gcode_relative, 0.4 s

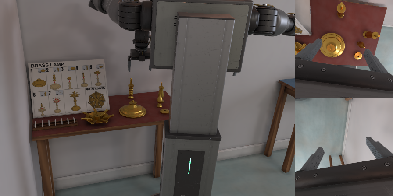R 514 -270 951, 23 13 -96, 73 63 27, 110. L 455 236 943, 24 4 -97, 22 -98 2, 110. Base. Camera -1124 171 1496, 91 1 -42, 3 -100 4

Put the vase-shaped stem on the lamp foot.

T2 G91 G1 X-0.2 Y0.4 Z0.5
M100 (base) 5.8 0.8 14.4
